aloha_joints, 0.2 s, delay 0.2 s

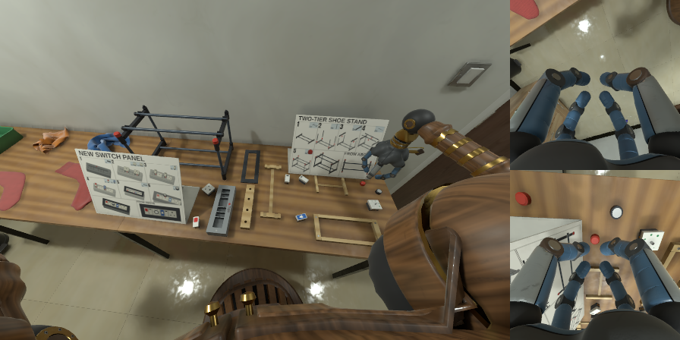R joints 101 79 -93 108 79 -91 -111, 457 -665 898, -1 0 -100, -48 88 1, 30, tips 0 -26 179, 25 0 179, 0 24 178, -25 0 178. L joints 38 101 86 50 -95 -100 1, 455 949 1150, 0 0 -100, 0 -100 0, 30, tips 0 25 179, 25 0 179, 0 -25 179, -25 0 179. Torso joints 293. Base. Head -13 51. Camera 109 -17 1531, 60 -14 -78, -23 -97 0
[0.665, 1.759, 1.497, 0.865, -1.667, -1.748, 0.025, 0.15, 0.000, 0.025, 0.179, 0.025, 0.000, 0.179, 0.000, -0.025, 0.179, -0.025, 0.000, 0.179, 1.755, 1.383, -1.618, 1.884, 1.380, -1.587, -1.943, 0.16, 0.000, -0.026, 0.179, 0.025, 0.000, 0.179, 0.000, 0.024, 0.178, -0.025, 0.000, 0.178, 0.293, 0.000, 0.000, 0.000, -0.227, 0.898]

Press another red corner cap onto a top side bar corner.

[0.665, 1.759, 1.497, 0.866, -1.667, -1.747, 0.025, 0.15, 0.000, 0.025, 0.178, 0.025, 0.000, 0.179, 0.000, -0.025, 0.179, -0.025, 0.000, 0.179, 1.755, 1.377, -1.625, 1.885, 1.368, -1.582, -1.941, 0.16, 0.000, -0.026, 0.179, 0.025, 0.000, 0.179, 0.000, 0.024, 0.178, -0.024, 0.000, 0.178, 0.293, 0.000, 0.000, 0.000, -0.229, 0.898]
